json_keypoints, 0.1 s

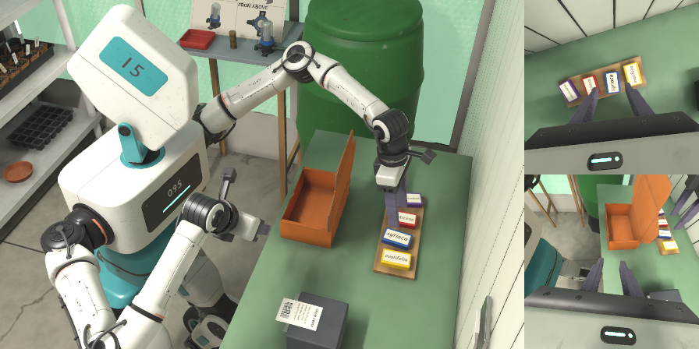R 339 43 179, -1 64 -77, 100 1 0, 38. L 583 304 112, 19 2 -98, 11 -99 0, 63. Base. Camera 828 -639 1105, -42 61 -68, 85 53 -4
{"right": {"points": [339.4, -33.8, 270.4, 309.7, 43.1, 178.5, 367.5, 43.8, 178.6]}, "left": {"points": [561.1, 301.7, 229.5, 587.8, 263.3, 111.5, 579.0, 345.5, 111.8]}, "base": [0.0, 0.0, 0.000]}

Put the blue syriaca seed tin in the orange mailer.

{"right": {"points": [339.5, -33.8, 270.2, 309.7, 43.1, 178.3, 367.6, 43.7, 178.3]}, "left": {"points": [561.7, 302.0, 229.2, 588.7, 263.5, 111.3, 579.9, 345.7, 111.4]}}
